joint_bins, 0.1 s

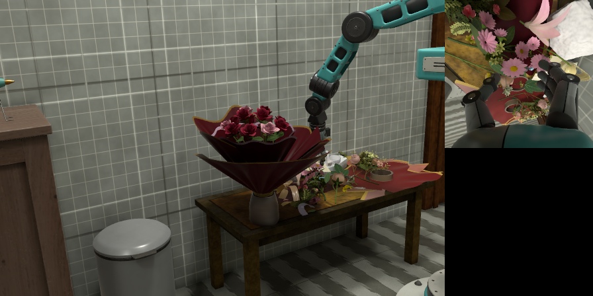R joints -27 99 57 12 17 31, 542 200 124, 18 -13 -97, 97 -13 20, 59, tips 0 -37 121, 19 36 123, 0 37 123, -19 36 123. Camera -714 1235 604, 86 -43 -25, -46 -89 -6

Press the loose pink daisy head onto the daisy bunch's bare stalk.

127 130 126 130 130 126 142 128 128 128 128 128 128 128 128 128 128 128 128
